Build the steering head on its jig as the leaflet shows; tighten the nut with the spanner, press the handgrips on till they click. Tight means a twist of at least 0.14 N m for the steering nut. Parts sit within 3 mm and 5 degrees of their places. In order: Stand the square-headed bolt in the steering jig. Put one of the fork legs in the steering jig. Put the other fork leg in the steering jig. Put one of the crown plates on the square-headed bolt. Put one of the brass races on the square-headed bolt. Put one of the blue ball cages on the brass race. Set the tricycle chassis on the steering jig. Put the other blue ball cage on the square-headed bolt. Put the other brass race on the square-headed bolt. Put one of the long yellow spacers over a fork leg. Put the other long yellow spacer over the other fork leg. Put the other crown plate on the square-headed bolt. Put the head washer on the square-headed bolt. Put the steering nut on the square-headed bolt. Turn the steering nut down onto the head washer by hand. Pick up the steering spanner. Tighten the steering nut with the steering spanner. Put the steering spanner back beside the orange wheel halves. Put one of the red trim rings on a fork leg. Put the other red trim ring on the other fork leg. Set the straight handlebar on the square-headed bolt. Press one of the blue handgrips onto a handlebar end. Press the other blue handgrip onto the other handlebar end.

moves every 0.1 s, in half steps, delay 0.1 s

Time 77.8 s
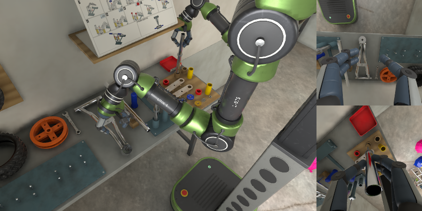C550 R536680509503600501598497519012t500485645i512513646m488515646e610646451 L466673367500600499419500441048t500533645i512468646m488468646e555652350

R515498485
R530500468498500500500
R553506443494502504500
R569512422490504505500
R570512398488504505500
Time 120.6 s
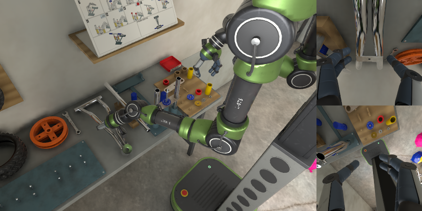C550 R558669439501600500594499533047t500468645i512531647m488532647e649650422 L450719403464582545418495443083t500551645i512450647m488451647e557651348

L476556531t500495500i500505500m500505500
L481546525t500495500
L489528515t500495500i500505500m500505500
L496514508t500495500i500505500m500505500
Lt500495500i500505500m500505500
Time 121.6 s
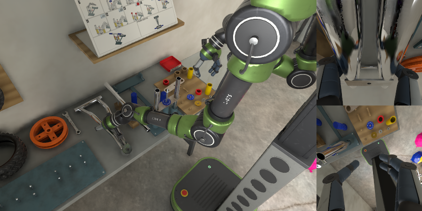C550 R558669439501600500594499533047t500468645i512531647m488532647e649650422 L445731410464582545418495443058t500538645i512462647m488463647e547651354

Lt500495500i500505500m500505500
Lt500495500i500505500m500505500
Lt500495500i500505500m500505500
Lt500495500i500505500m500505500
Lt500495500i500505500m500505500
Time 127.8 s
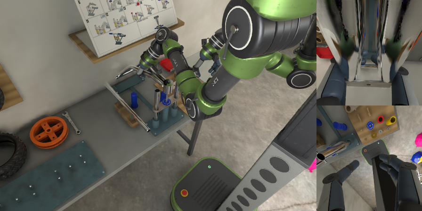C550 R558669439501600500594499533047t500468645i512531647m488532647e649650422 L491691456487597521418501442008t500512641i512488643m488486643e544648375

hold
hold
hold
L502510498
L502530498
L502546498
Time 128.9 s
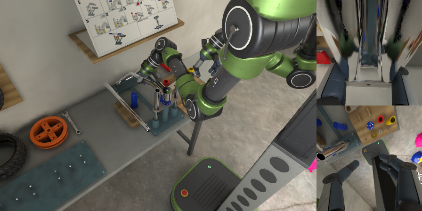C550 R558669439501600500594499533047t500468645i512531647m488532647e649650422 L491704456487597521418501442008t500512641i512488643m488486643e544648374

L502524498t500498499i500501499m500503499
L502510498t500501500i500499500m500499500
Lt500502500i500498500m500498500
Lt500502500i500497500m500497500
Lt500503500i500496500m500496500
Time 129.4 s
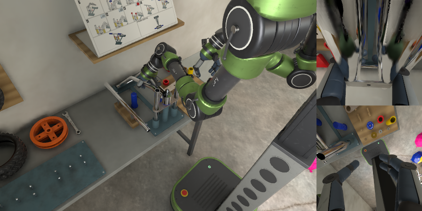C550 R558669439501600500594499533047t500468645i512531647m488532647e649650422 L491709456487597521418501442012t500515642i512487643m488484644e544648374

Lt500515502i500483502m500485502
Lt500529503i500470503m500472502
L502500498t500538501i500465502m500470502
Lt500523501i500478501m500480501
Lt500509500
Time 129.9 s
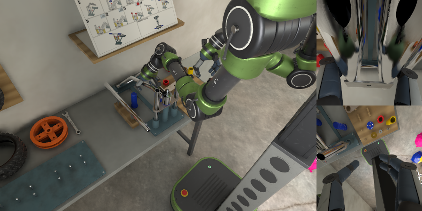C550 R558669439501600500594499533047t500468645i512531647m488532647e649650422 L491710456487597521418501442065t500542645i512460646m488460646e544648374

Li500498500
hold
Lm500499500
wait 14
L504478494
L507456490
L511434485
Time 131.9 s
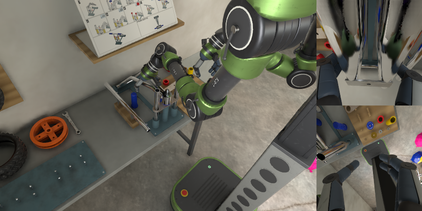C550 R558669439501600500594499533047t500468645i512531647m488532647e649650422 L491708456487597521418501442084t500551645i512450646m488450647e544648374

L511420481500502500500t500495500i500505500m500504500
L510408473498506498500t500487500i500513500m500512500
L504402464496512496500t500487500i500513500m500512500
L489410441492520494500t500487500i500513500m500512500
L473424414488526493500t500497500i500503500m500502500
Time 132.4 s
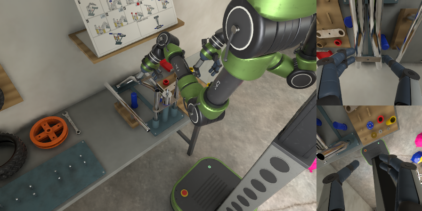C550 R558669439501600500594499533047t500468645i512531647m488532647e649650422 L493691451489597521416502446062t500540645i512461646m488461647e545649370

L458446391486528493500t500490498i500508499m500508499
L449466381488528495500t500497500i500503500m500503500
L445484375488528497500t500494500i500505500m500505500
L443494375488526499500t500487498i500510499m500511499
L443500375488524499500t500502501i500499501m500501501
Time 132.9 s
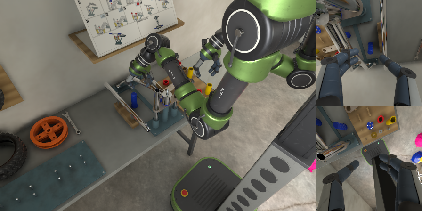C550 R558669439501600500594499533047t500468645i512531647m488532647e649650422 L484683429496599514407502463045t500531645i512469646m488468646e547651360

L441502374488522499500i500497501m500498500
L441504374488522499500
L441502374490522501500
L443502373490522501500m500499500
L443496373490520501500
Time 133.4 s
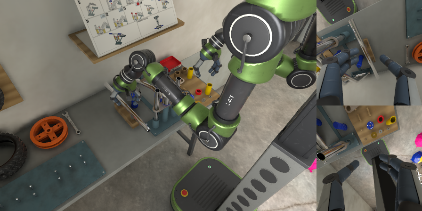C550 R558669439501600500594499533047t500468645i512531647m488532647e649650422 L471683404499600507402501479048t500533646i512468647m488468646e552652351

L447494379490520501500
L450488389492518500500
L461488410494514500500
R502502500t500499500i500501500m500501500 L472488432496510500500
R502518508500490502500 L484492459
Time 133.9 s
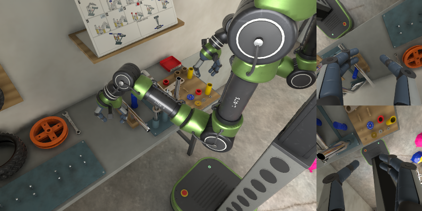C550 R558669439501600500594499533047t500468645i512531647m488532647e649650422 L461682382501600502400501491049t500534646i512468647m488468646e554652350

R499538518500480502500
R498562528500468500500t500499500
R496578536500460500500 L502498498498500502500
R496588540500456500500
R494590542500454502500
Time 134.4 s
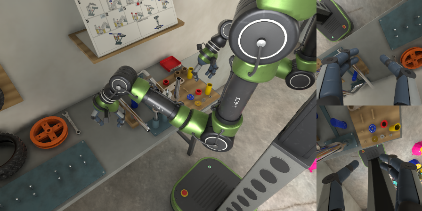C550 R557679444501600500587499550048t500467645i512532647m488533647e648650421 L459681378500600501400500493049t500534646i512468647m488468646e554652350

R494592542500452502500
R494592542500452502500
R494592542500452502500
R494592542500452502500
R494592542500452502500
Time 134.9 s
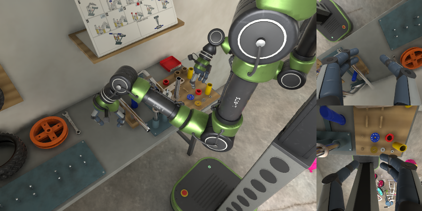C550 R555698453500600500566500575049t500467645i512532647m488533647e642651422 L459681378500600500400500493049t500534646i512468647m488468646e554652350

R494590542500452500500
R494590542500452500500
R496586540502454500500
R496574534500462502500
R499556524500472502500
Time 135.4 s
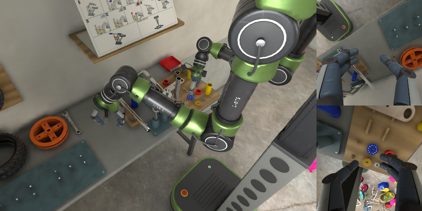C550 R554717461500600500537500593049t500467645i512532647m488533647e632652428 L459681378500600500400500493049t500534646i512468647m488468646e554652350

R499532514500482500500
hold
hold
R502502500
hold
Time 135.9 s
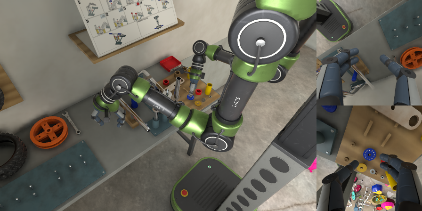C550 R553723464500600499527501596049t500467645i512532647m488533647e627651431 L459681378500600500400500493049t500534646i512468647m488468646e554652350

hold
R502514500t500501500i500499500m500499500
R502528498
R502540498502500500500
R502544498
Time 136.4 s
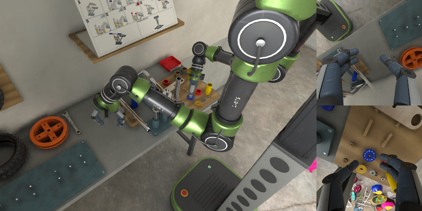C550 R554726464500600500527500596047t500467645i512532647m488532647e627651431 L459681378500600500400500493049t500534646i512468647m488468646e554652350

R502542498
R502538498t500504500i500496500m500496500
R502532500t500505500i500495500m500495500
R502526500t500505500i500495500m500495500
R502518500t500505500i500495500m500495500
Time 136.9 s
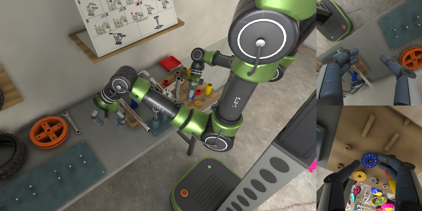C550 R554734464500600500527500596040t500471645i512528647m488528647e625651432 L459681378500600500400500493049t500534646i512468647m488468646e554652350

Rt500505500i500495500m500495500
Rt500499500i500500499m500495500
Rt500502499i500498499m500499499
Rt500506498i500495499m500497499
R502498498t500510498i500493499m500495499
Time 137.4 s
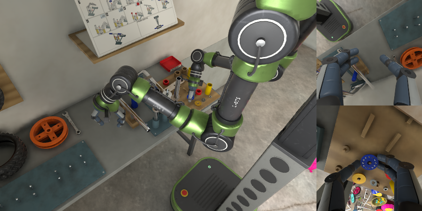C550 R554735464500600500527500596036t500472645i512526646m488525646e625651433 L459681378500600500400500493049t500534646i512468647m488468646e554652350

R502486500m500494499
R502474500
R502466500i500492498
R502466498
R502476498
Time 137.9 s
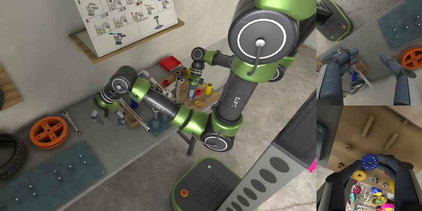C550 R554732464500600500527500596034t500474645i512526647m488525647e625651432 L459681378500600500400500493049t500534646i512468647m488468646e554652350

hold
hold
hold
hold
R505480484500498502500
R510458467500494504500
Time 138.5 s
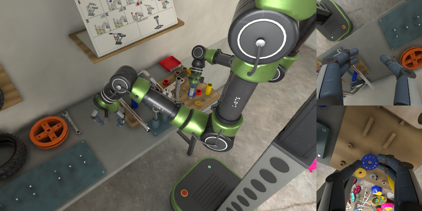C550 R554730464500600500527500596034t500474645i512526647m488525647e626651432 L459681378500600500400500493049t500534646i512468647m488468646e554652350

R511430443500492506500
R510408422498490508500
R503396412498488508500
R495394406500488508500
R486394403500490506500
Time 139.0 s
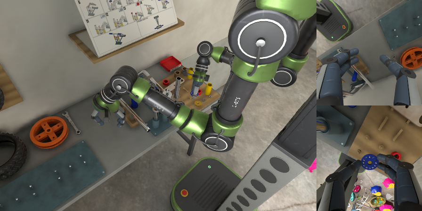C550 R555714451495600500521501598034t500474645i512526647m488525647e635652426 L460681378500600500400500493049t500534646i512468647m488468646e554652350

R476396400500492506500
R466398402500492506500
R458400401500492506500
R447404403500492504500
R437406406502492502500
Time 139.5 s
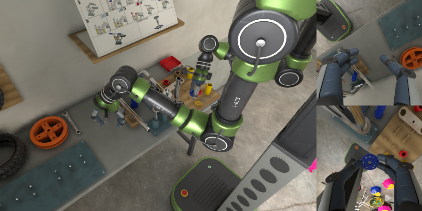C550 R548693431491600501515501599034t500474645i512526647m488525647e638651425 L459681378500600500400500493049t500534646i512468647m488468646e554652350

R427410414502492500500
R414416423502492500500
R399426442500488496500
R390440468500482492500
R395466512499478490500
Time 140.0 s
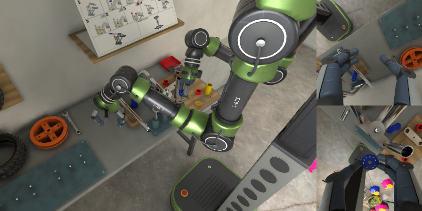C550 R531676416492600502509499600034t500474645i512526647m488525647e621651428 L459681378500600500400500493049t500534646i512468647m488468646e554652350

R413492549497476488500
R445516559497480490500
R471526546
R491520525
R499510510500498500500
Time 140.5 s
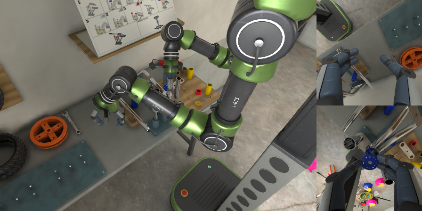C550 R516677423499600500495500600034t500474645i512526647m488525647e599645431 L459681378500600500400500493049t500534646i512468647m488468646e554652350

hold
hold
hold
hold
R504506500
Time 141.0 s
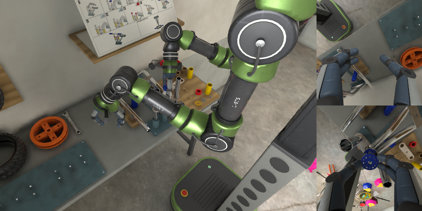C550 R516678424499600500495500600034t500474645i512526647m488525647e598645431 L459681378500600500400500493049t500534646i512468647m488468646e554652350

R504514500
R504520500
R504522500
R502528500
R502536500
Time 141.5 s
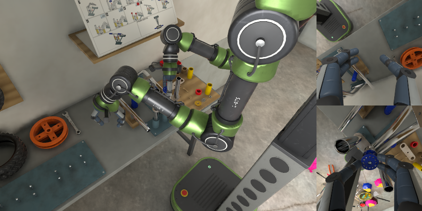C550 R516681424499600500495500600034t500474645i512526647m488525647e599645431 L459681378500600500400500493049t500534646i512468647m488468646e554652350

R504536500
R504530500t500506499i500494499m500495499
R504520500t500502500i500498500m500498500
Rt500499500i500501500m500501500
Rt500498500i500502500m500503500
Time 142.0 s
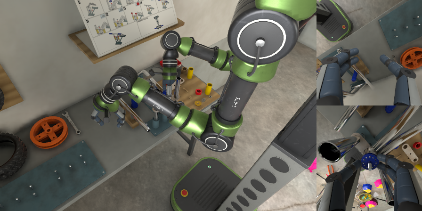C550 R516687424499600500495500600035t500473646i512526647m488525647e600646431 L459681378500600500400500493049t500534646i512468647m488468646e554652350

Rt500497500i500503500m500504500
Rt500496500i500504500m500504500
Rt500496500i500504500m500504500
Ri500502500m500502500
hold
hold
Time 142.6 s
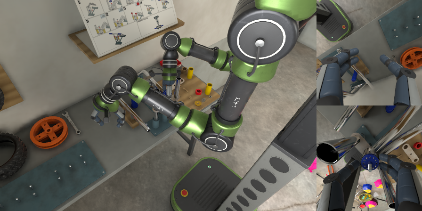C550 R516687424499600500495500600046t500468646i512531647m488531647e601646431 L459681378500600500400500493049t500534646i512468647m488468646e554652350

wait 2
R502474500500502500500
R502450496500504500500t500501500i500499500m500499500
R507430474502506502500
R519430449506508504500
R550458435508512508500
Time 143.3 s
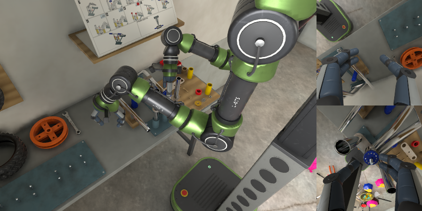C550 R517680422499600500497499600045t500468646i512531647m488531647e600646431 L459681378500600500400500493049t500534646i512468647m488468646e554652350

R582496439509514511500
R604534468507512510500
R614558503504510508500
R614572535500508506500
R607578554498508504500
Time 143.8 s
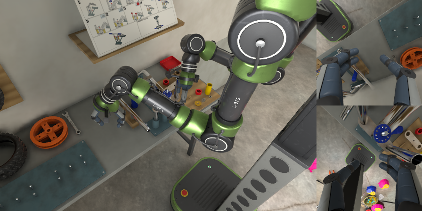C550 R533683415493600506505494600045t500469646i512531647m488531647e618650427 L460681378500600501400500493049t500534646i512468647m488468646e554652350

R600582566
R594584572498504500500
R588586577498504498500
R581586581496504496500
R571588586496504494500
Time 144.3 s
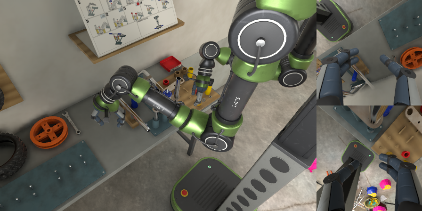C550 R552700429492600504509497600045t500469646i512531647m488531647e641651425 L459681378500600500400500493049t500534646i512468647m488468646e554652350

R561590592496502494500
R547592593496500492500
R531588588496500492500
R516572573499500490500
R505552554498500492500
